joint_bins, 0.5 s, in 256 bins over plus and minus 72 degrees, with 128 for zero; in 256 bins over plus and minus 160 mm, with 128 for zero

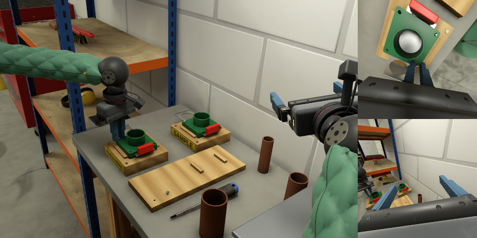R joints 28 30 -11 107 77 -46 140, 874 -220 347, 68 73 -7, 73 -65 20, 110. L joints 61 51 -74 103 -109 86 -32, 749 279 69, -1 0 -100, -99 -13 1, 14. Torso joints 707. Base. Camera 306 -479 599, 59 65 -48, 74 -67 2

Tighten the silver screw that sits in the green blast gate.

128 128 128 128 128 128 128 255 122 127 137 128 125 132 233 32 128 128 128 128
